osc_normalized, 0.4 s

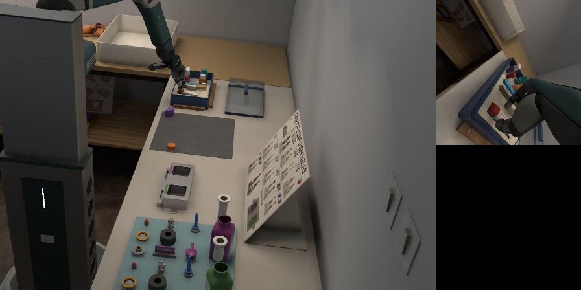R 620 -349 84, -4 -34 -94, 99 -12 0, 17, tips 15 25 124, 15 69 125, 7 45 62. Base. Camera -1446 -551 1026, 86 1 -51, 6 -99 10

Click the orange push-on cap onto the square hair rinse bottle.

[-0.403, -0.019, 0.249, 0.153, -0.094, -0.310, 0.47, -0.001, -0.033, 0.000, 0.000, 0.041, -0.001, -0.006, -0.003, 0.054, 0.000, 0.000, 0.000]
